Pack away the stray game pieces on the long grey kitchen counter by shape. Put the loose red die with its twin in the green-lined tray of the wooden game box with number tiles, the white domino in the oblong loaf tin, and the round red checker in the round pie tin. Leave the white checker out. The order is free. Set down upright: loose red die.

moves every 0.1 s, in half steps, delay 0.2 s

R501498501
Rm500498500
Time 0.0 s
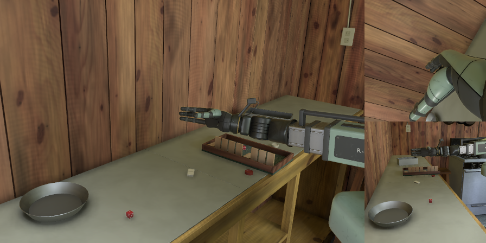C519 R511584520407484468465516592096t515488623i521606624m504606625r487607622e587589494

Ri498500500m500481499r500489501
Ri496500500m500456485r500458494
Ri495500500m502444462r502436467
Ri496500500m502457456r503447447
Rm502480467r502475456
Rr501495477
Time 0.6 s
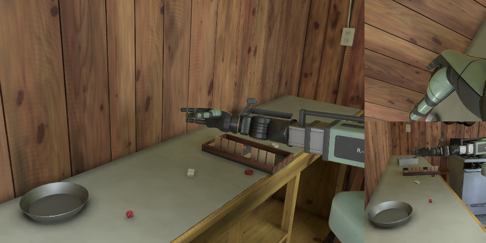C519 R511584520407484468465516592077t515488623i517605624m505554601r488552605e587589494

Rm500498493r500499493
Ri500497501m500500495r500500495
R497506495501498499500t500503501i500492502r500501496
R488518481504496493500t500507501i500488501
R478530470509492484500t500510501i500488500
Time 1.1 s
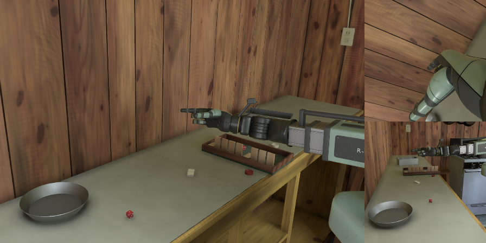C519 R511584520407484468465516592071t515488623i515604624m506543575r490539568e587589494

R472536462513488477500t500511501i500489494
R471538461517484472500t500510499i500490489
R469540459519482469500t500509495i500490485
R468540458522480466500t500511488i501491487
R468542455523480465500t500511484i501491493
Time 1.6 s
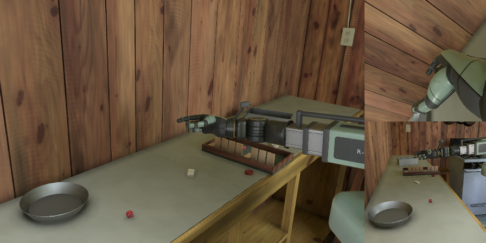C519 R506591513408500460461513591046t515502624i516584618m506543574r490540566e584589492

R468540455523480465500t500510486i501491497
R469540456524480467500t501509492i500497499
R466540457525480469500t501509497i500496500
R466542457525480469500t500502499i500496499r500500499
R465542455528480469500t500506499i501490497m500500497r500500497
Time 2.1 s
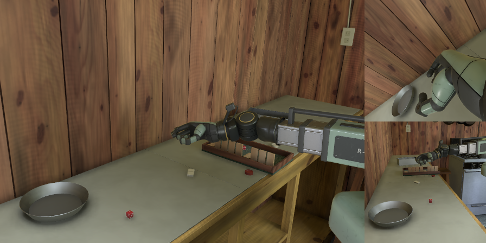C519 R499602503418529450450509586025t516518607i517572607m506543574r490540566e577586491

R466540454528480469500t500499500i500499500m500500501r501500500
R466540454529480470500t501502500m500500501r500500501
R466540454528480471500i499503501
R465540452530480473500t501502500i500502500
R465542452530480473500t500501500i500501500
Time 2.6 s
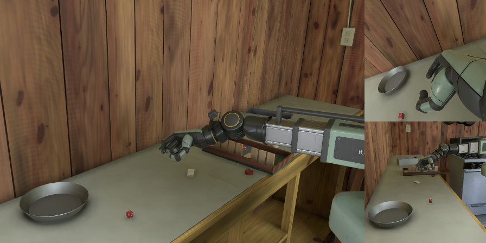C519 R492612493435556448440504580019t517523606i517569607m506543574r490540566e566584487

R466540454531482474500
R466540454530482476500
R468538455528482477500
R471538458526484480500
R472536462522488485500
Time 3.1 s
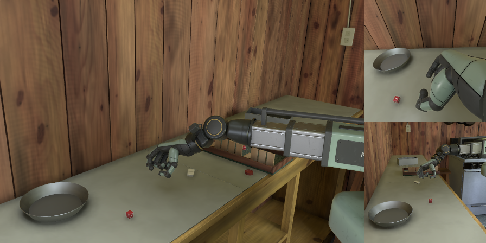C519 R485622483455577456430500571018t517524606i517570607m506543574r490540566e554584479

R475532465515490489500
R481524473
hold
hold
hold
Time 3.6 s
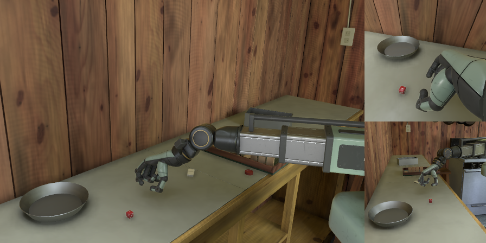C519 R480630475466586463424498565018t517524606i517570607m506543574r490540566e544586471

hold
hold
hold
R503496503
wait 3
R488506487
R473516470
R459530453
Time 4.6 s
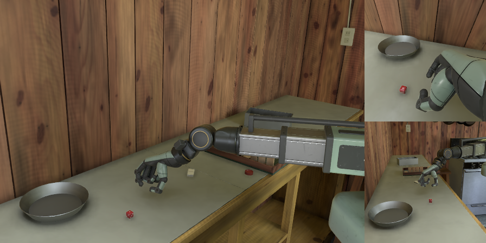C519 R480630475466586463424498565018t517524606i517570607m506543574r490540566e544587471

R453540447
R459550453
R470552465
R485548481
R494536492
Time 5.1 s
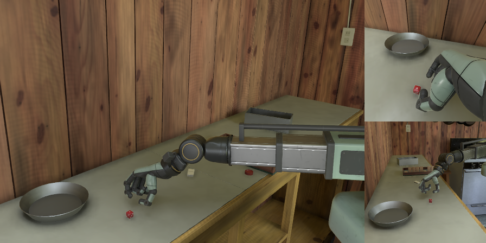C519 R472636466466587463424498565018t517524606i517570607m506543574r490540566e537592464

R501522499
R501510501
hold
hold
hold
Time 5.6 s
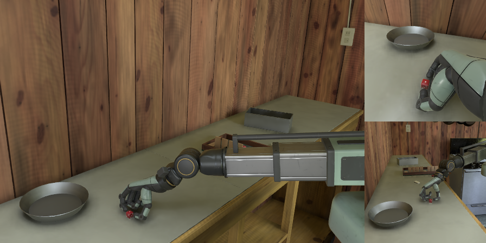C519 R470644463466586463424498565018t517524606i517570607m506543574r490540566e534599461

R500496500t500501500i500499500
Rt500505500i500495500
hold
R501498501i500495500
Ri500495500
Rt500501500
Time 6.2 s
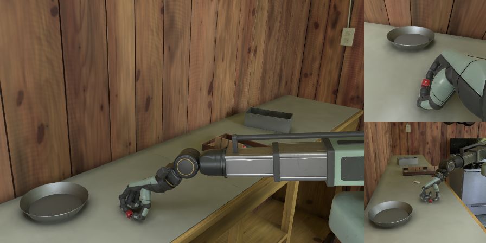C519 R469644463466586463424498565012t517528606i517566607m506543574r490540566e534599461

R501498501t501502500i501495500
Rt501503500i501495500
Rt500504500i500495500
Rt500501500i500499500
Rt500501499i500498499m500500499r500500499
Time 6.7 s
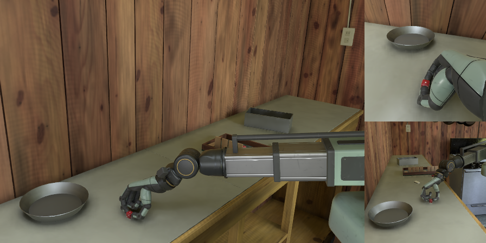C519 R469644463466586463424498565006t518531606i518560608m506543574r490540566e534599461

R501496501t500503498i501496497m500500497r500500497
hold
Rt500505498i501495497m500500497r500500497
Ri501494498m500500497r500500497
Rm500500497
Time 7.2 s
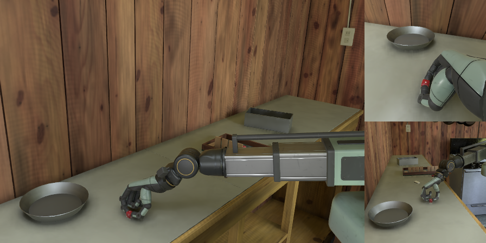C519 R469644463466586463424498565004t518532606i518560608m506543571r490540563e534599461

Rm500500497r500500497
R503496503
R504480504m500500497r500501497
R509462511
R527446530500506500500m500500497r500501498
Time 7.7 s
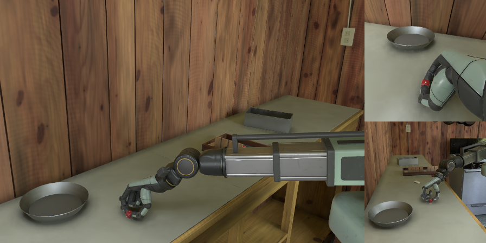C519 R470644463466586463424498565004t518532606i518559608m506543567r490540559e534599461

R547442553501512499500
R569448572501524499500t500503498m500501498r500501498
R580456585501536499500
R584466589501544499500
R585472591501546499500
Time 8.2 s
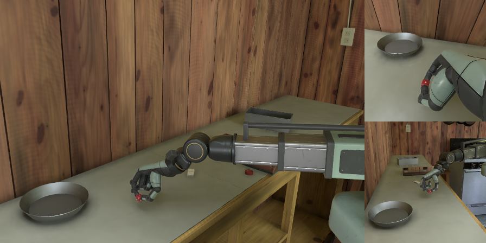C519 R477634472464587466430498571004t518533606i518559608m506544564r490542556e540591465

R586478590501546499500
R585482591503548497500
R586484590503548497500
R585484591503548497500
R585486591501548499500
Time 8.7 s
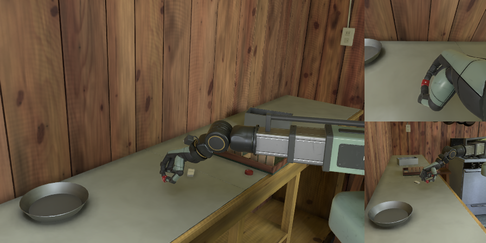C519 R495629491456588481457498590005t518533606i518559608m506544563r490542556e555585469

R586486593501548499500
R585488591501548496500
R585488591501548496500
R583488590501548496500
R585488591500548497500
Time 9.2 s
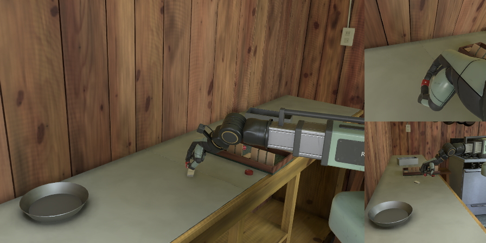C519 R512626511453588497490498599005t518533606i518559608m506544563r490542556e564583475

R585488591500548497500
R583488593500548497500
R583488593501548496500
R583490593501548496500
R582490592500546497500
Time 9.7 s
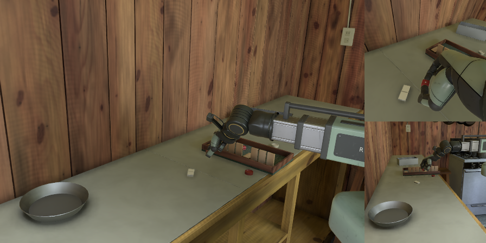C519 R530624531457589512524499597005t518533606i518559608m506544563r490542556e570580484

R582490592500548497500
R581490593500548497500
R582490594500548497500
R582490594498548496500
R582492594498548496500
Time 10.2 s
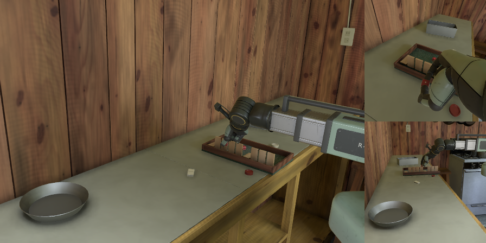C519 R547622550465590525556498583005t518533606i518559608m506544563r490542556e572578496

R581492593498546496500
R580496590499544499500
R576498586499536499500
R570502578499528499500
R555510562500518497500
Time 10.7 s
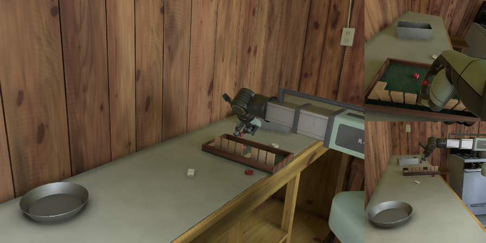C519 R564620570476591534580498560005t518533606i518559608m506544563r490542556e574577514

R541518544
R524516524
hold
hold
R501500501
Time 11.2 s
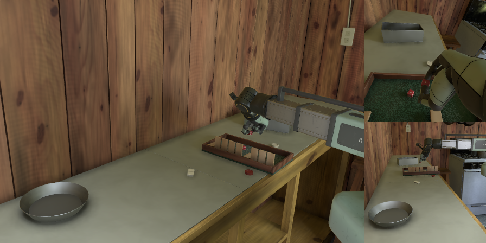C519 R574623581481591536586498551005t518533606i518559608m506544563r490542556e578579527

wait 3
R500498500
hold
R500500500
hold
hold
R503520505
R506542508500502500500
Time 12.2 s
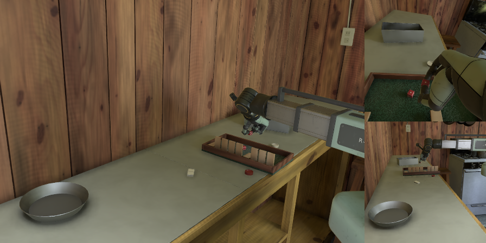C519 R574623581481591536586497551005t518533606i518559608m506544563r490542556e578579527

R508566509
R506574508499504501500
R504570504
R501558501
R501544501500500500500
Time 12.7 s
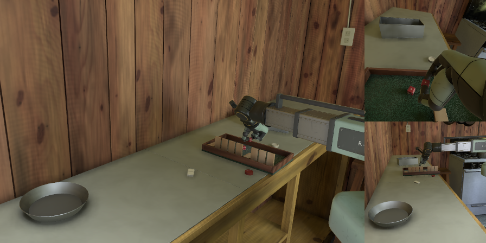C519 R575632583482591536586497551005t518533606i518559608m506544563r490542556e578587528

R501532501
R501518501
hold
hold
hold
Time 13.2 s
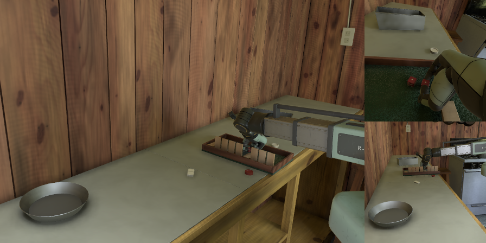C519 R575642583481591536587498550005t518533606i518559608m506544563r490542556e578595529

R503498500t500501499i500497498
R503496500t501500500i500499500
Rt500499500i500501500
hold
Rt499498500i500501500
R501496499t500498500i500501500
